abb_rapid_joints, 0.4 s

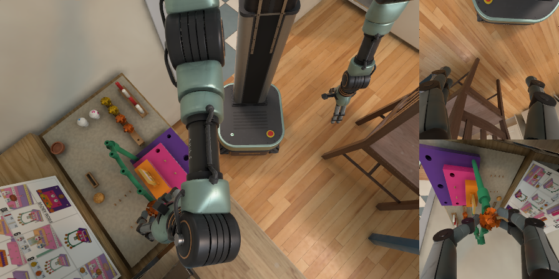R joints 45 -4 48 -38 -103 35, 597 -328 1068, -16 -56 -81, 82 -54 21, 27, tips 0 -22 145, 12 21 146, -12 22 147. L joints -7 6 28 -2 -24 2, 144 334 624, -4 12 -99, -100 1 4, 126, tips 0 75 145, 12 -74 147, -12 -74 147. Torso joints 930. Base. Camera 600 -170 1592, -30 -6 -95, 0 100 -7
T_ROB_R: MoveAbsJ [44.7,-4.2,48.0,-37.6,-103.1,35.0], vmax, fine, tool0;
T_ROB_R: g_MoveTo 27.1;
T_ROB_R: Set_thumb [0.0,-22.5,145.5];
T_ROB_R: Set_index [11.5,21.4,146.3];
T_ROB_R: Set_middle [-11.5,22.0,146.5];
T_ROB_L: MoveAbsJ [-6.8,6.3,28.4,-2.0,-23.5,1.9], vmax, fine, tool0;
T_ROB_L: g_MoveTo 126.1;
T_ROB_L: Set_thumb [0.0,75.1,145.5];
T_ROB_L: Set_index [11.5,-74.1,146.5];
T_ROB_L: Set_middle [-11.5,-74.1,146.5];
Set_torso [930.2];
Set_base [0.0,0.0,0.0];

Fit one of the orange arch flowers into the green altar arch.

T_ROB_R: MoveAbsJ [44.8,-4.2,46.2,-37.3,-101.7,36.1], vmax, fine, tool0;
T_ROB_R: g_MoveTo 12.2;
T_ROB_R: Set_thumb [0.0,-15.8,143.6];
T_ROB_R: Set_index [11.5,17.7,145.5];
T_ROB_R: Set_middle [-11.5,16.9,145.3];
Set_base [-0.2,0.1,0.0];
